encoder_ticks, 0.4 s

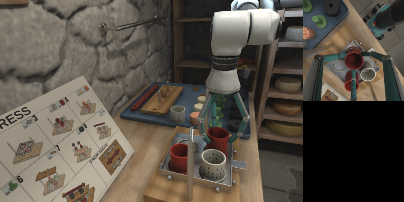R joints 86 38 -99 131 78 -83 -12, 422 -58 99, 0 0 -100, -28 96 0, 54, tips 0 -32 199, 30 18 199, -29 17 199. Torso joints 384. Base. Camera 432 450 453, 31 -85 -43, -95 -31 -6
3029,2481,916,3543,2940,1100,1916,54,0,-32,199,30,18,199,-29,17,199,384,0,0,2048

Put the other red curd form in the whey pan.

3017,2480,900,3535,2917,1113,1914,39,0,-19,197,12,7,194,-10,7,194,382,0,0,2048
